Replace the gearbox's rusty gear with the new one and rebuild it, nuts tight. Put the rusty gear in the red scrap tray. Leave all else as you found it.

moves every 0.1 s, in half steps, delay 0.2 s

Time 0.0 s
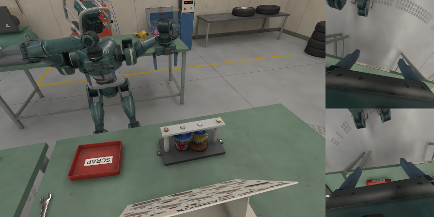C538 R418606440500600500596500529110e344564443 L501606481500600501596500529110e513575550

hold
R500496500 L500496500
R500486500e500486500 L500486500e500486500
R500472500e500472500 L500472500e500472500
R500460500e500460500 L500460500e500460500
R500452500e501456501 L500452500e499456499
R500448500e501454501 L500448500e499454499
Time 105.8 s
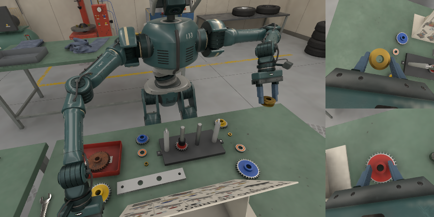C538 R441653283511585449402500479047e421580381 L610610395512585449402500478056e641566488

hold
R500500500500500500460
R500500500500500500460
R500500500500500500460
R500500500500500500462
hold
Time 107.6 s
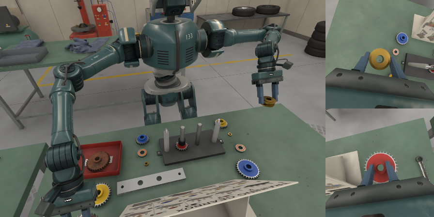C538 R441629285511586450402500479033e415567382 L610610395512585449402501478056e641566488

R561418558
R573444569
R578462575
R583480580e492476510
R582488582e499476506
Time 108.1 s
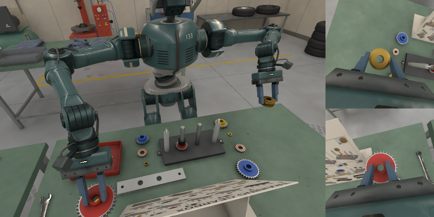C538 R457609300511586449402500479033e407554388 L610610395512585449402501478056e641566488

R584492582e506482499
R584494582e514488493
R583494580e523482489
R582494582
R582494582
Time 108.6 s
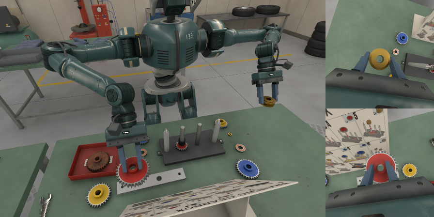C538 R477608319511586449402500479033e408551388 L610610395512585449402501478056e641566488

R582494582
R582496582
R583496580e561482475
R582496582e571482475
R581494579e577480478
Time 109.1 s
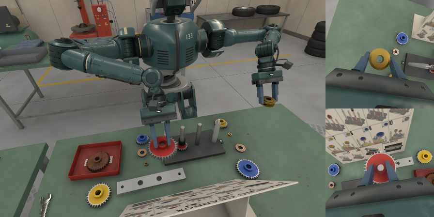C538 R501608342511586449402500478033e422546382 L610610395512585449402501478056e641566488

R580494581e584484480
R580494581e590484483
R580496581e595486488
R580498581e600490493
R574506574498500498500e595498498
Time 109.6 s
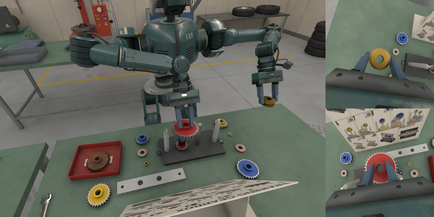C538 R520608361511586449402500479033e439542377 L610610395512585449402501478056e641566488

R560514560e582506502
R537524537e555510502
R515524516e527510500
R502514502e508506500
R498502502
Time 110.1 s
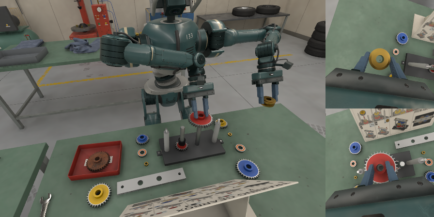C538 R535612376511585449402500479033e462543377 L611610395512585449402500478056e641566488

hold
hold
R498502500500502500500
R498510500500504500500
R500514500498504500500
R500512502
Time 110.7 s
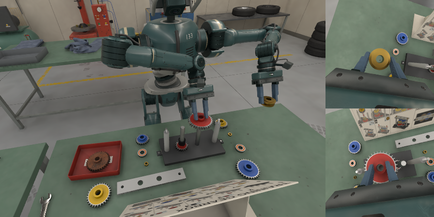C538 R535615376511586449402500480033e463545376 L610610395512585449402500478056e641566488

R500514502
R500518502
R500532502
R498550502
R498566502
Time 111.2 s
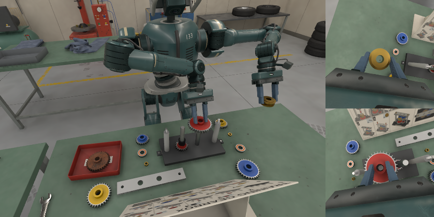C538 R535619375510585449402500481033e464547376 L610610395512585449402500478056e641566488

R498572502e517544496
R500574502e521542498
R497572503e518544500
R499558504e516538501
R500540502e508524500
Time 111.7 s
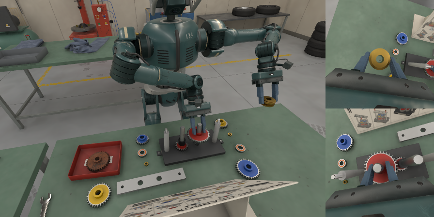C538 R535639375510585448402500481033e469560374 L610610395512585449402500478056e641566488

R500528502e508518502 Le500500502
R498520502e504516501
R498510502e502506500
hold
hold
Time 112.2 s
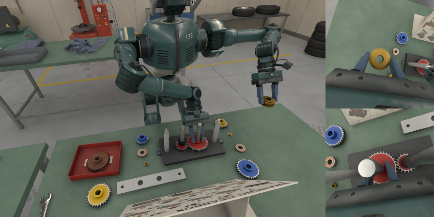C538 R535649375510585448402500481033e471566375 L610611395512585449402500478056e641566488

hold
R500500502502500502514
hold
hold
R500500502500500500500
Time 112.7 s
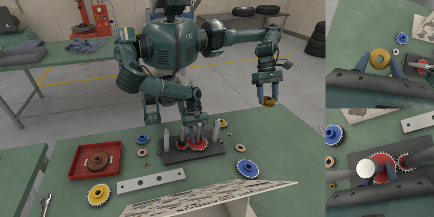C538 R535650375510585449402500481038e471565375 L610610395512585449402500478056e641566488

R500494500 L494498499
R500482500 L482498496
R498458500 L460498485
R498428500 L437498468
R498408500 L419498460500500502500
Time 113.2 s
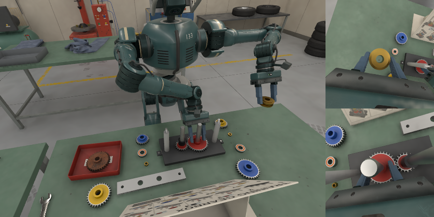C538 R535647376510585449402500481047e471564375 L608610395512585449402500478056e641566487

R500396498e480432506 L407498459e494474380
R495394497502500500500e472430508 L399500467e483470373
R483396492506500501500e454438506 L397498475500502500500
R460420479512500503500e428458502 L390500486502502500500
R431462462514500503500e403478501 L391498492
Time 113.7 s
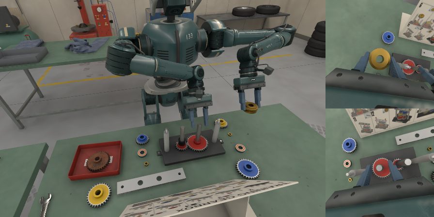C538 R534622375510586450402500481047e465550375 L585610385511585449402500478056e640561460

R411492450514500503500 L391498492
R401500445514500503500 L391498482
R401502447516500503500 L393498476
R401502447516500503500 L395498473
R401502447514500503500 L403506476
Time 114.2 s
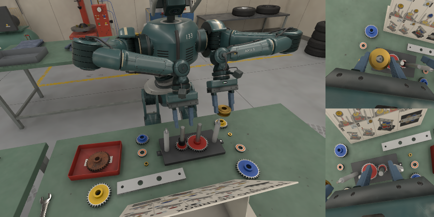C538 R511614363508592462402500480047e434545378 L554610380512585449402500479056e621556422

R403502448514500503500e413510534 L416518480
R405502448514500503500 L444528486
R405500448514500503500 L477530495
R401500445515500505500 L496522499
R403502448515498505500 L500510500
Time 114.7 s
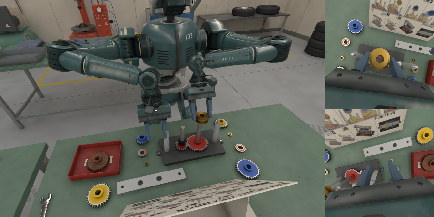C538 R488614350506596473402501480047e416548384 L537615375511585449402500479056e605558409

R403502448514498503500 L500500500
R401500447514500503500e471504522
R403504446513500505500
R405510446513498505500
R406526451514498503500
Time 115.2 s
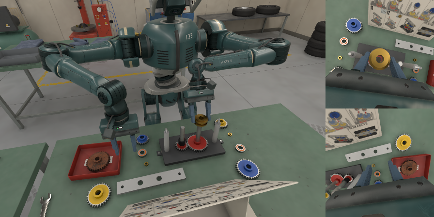C538 R460615335503599487402500480047e403552392 L537617375511585448402500479055e604560408

R410542453512500503500
R425562461509500504500
R440580466507498504500
R456592476505498503500
R474594486504500501500
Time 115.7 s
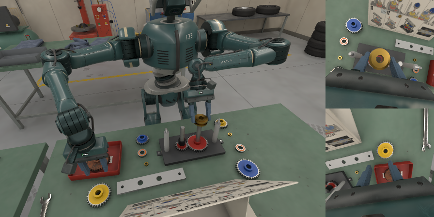C538 R440626324501600497402500479047e403557391 L537617375511585448402500479055e604560408

R489578494
R497554497
R498530500
R500512500
R500502500
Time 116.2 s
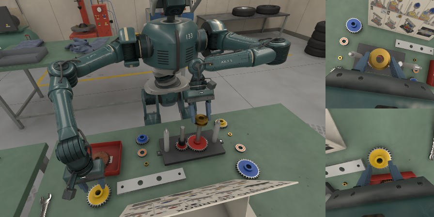C538 R435645321500600500402500479047e407567387 L537617375511585449402500479055e604560408

hold
hold
R500508500 L499506504
R502516500 L499512506
R502530500 L499516504
R500538500e512512490 L500516500
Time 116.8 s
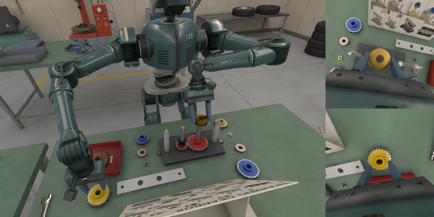C538 R435647321500600500402500479047e407568387 L537618375511585449402500479055e604560408

R500534500 L500518500
R502522500500498500460 L500524502
R500512502500498500460 L500542502
R500504500500500500460 L500562500
R498500500500502500464 L500572500502500500500
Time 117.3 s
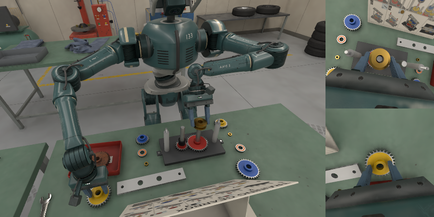C538 R435655321500600500402500478041e410570386 L536624375511585448402500479056e604563408

L500572502
L500558502
L500544500e492520498
L500532502
L500524502
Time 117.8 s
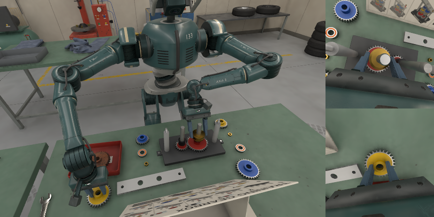C538 R435655321500600500402500479034e410571386 L536641375511585449402500479056e602573407

L500514502
hold
hold
R500488500 L500502500500500500514
R500472500
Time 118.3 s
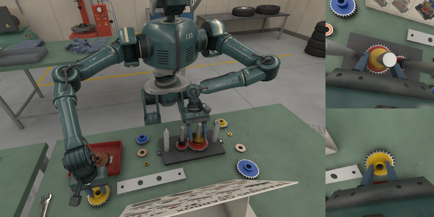C538 R435655321500600500402500479034e410571386 L536646375511585449402500479055e601576407

R502440498
R506416499
R511396505
R516390510 L500496502
R530392515 L500488502
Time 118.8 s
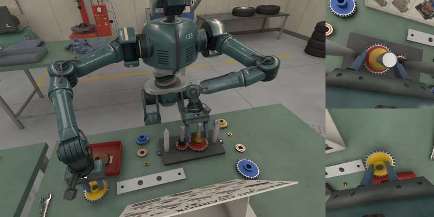C538 R436643322500600500402500479034e408566387 L536646375511585449402500479069e601576407

R540400521 L502474500
R555410529e501460504 L502448498
R566422537e506462501 L502426500
R578440544e511468498 L500410500
R588452548 L502400502502500500478
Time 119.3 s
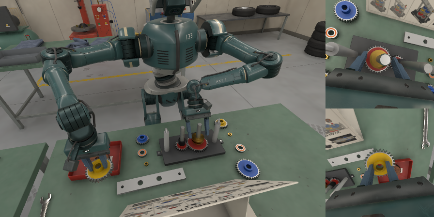C538 R445617327500600500402500479034e405556390 L536638375511585449402500479069e602573407

R590468548 L512406513512500503500
R593478551 L525418526520500504500
R593488553 L547452547525500506500
R593494551 L565484566527500506500
R595496552e546482477 L576500574529500506500
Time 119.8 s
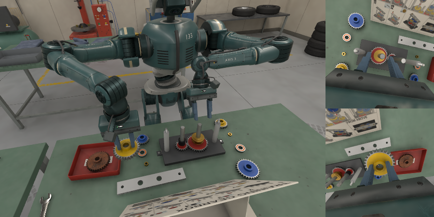C538 R468609340500600500402500479034e409550388 L540615379509590457402500479047e607559410

R597496554e555482475 L578506575530500505500
R593494553e559484476 L576516574528500504500
R593496553e562486477 L574526574527498506500
R595496552e568486478 L571544567525498506500
R595496552e572486481 L565560557521500505500
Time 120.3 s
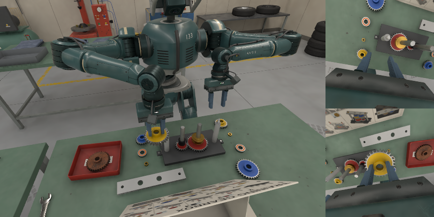C538 R495609355500600501402500479034e425545380 L561617401503599484402500479047e630561433

R595498554e580488483 L551576548518500502500
R593496553498500500500e583490488 L537586539514500501500
R593496551e586490492 L523588528510500500500
R591496551e587496495 L513582515506500501500
R582506545e580502497 L505560507
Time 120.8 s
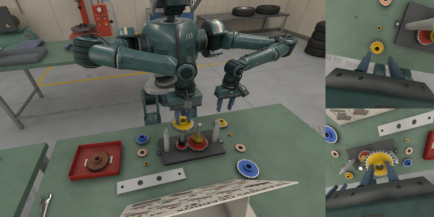C538 R518609368500600500402500479034e442543377 L573635412500600499402500479047e637568447

R568518537e567506501 L502538502
R540526523e541508501 L500516500
R512524509 L500504500
R500514502
R498502500
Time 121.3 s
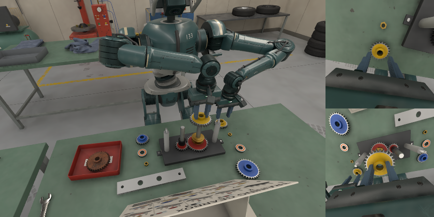C538 R535613377500600500402500479034e461544376 L574646413500600500402500479047e637573448

hold
hold
R500502500 L500508500
R500508502 L500518502
R500514502 L500530502
R500514500 L500538500
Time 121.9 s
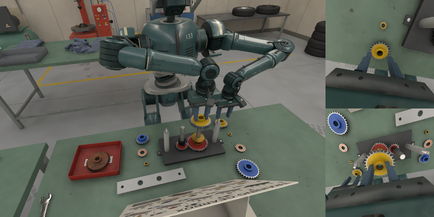C538 R535615377500600500402500479034e461545376 L574648413500600500402500479047e637574448

R500514500 L500536500
R500514500 L500524500500500500460
R500524502 L500512500500500500460
R500536500 L500504500500500500460
R500550500
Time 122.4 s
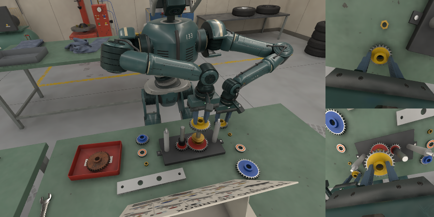C538 R535620377500600500402500479034e461547375 L574655413500600500402500479047e636577447

R500556500 L500498502500500500460
R500548502 L500498502500500500465
R500536500
R500526500
R500518500
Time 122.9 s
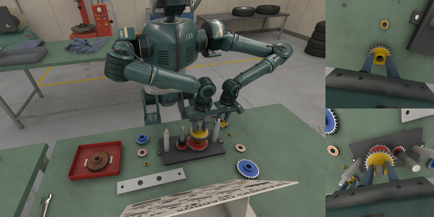C538 R535634377500600500402500479034e463554374 L574656414500600500402500479034e636578447

R500508502
hold
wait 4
L498498500
L498496500
hold
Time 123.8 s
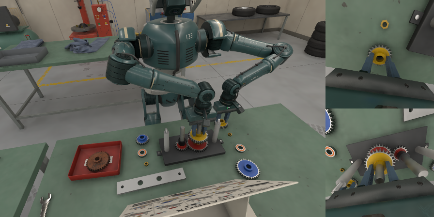C538 R535637377500600500402500479034e464557374 L574656414500600500402500479034e636578447

hold
hold
R500500500500500500513
hold
hold
hold
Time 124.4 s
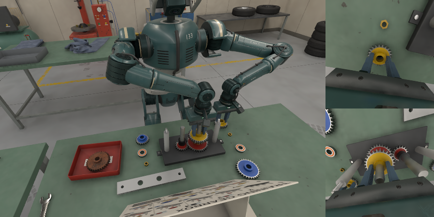C538 R535637377500600500402500479043e464557374 L574655414500600500402500479034e636578447

L500492500
L500480500
R498494500 L500456500
R500482500 L498430498
R500458500 L495410497e507458504
